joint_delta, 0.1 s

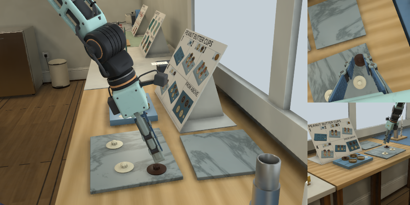R joints 10 24 -27 121 39 23 -44, 454 -261 68, 31 -13 -94, -40 -92 -1, 31. Torso joints 320. Camera 149 -833 436, 44 82 -36, 87 -49 -5

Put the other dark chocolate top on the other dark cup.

R529517533505530475468500
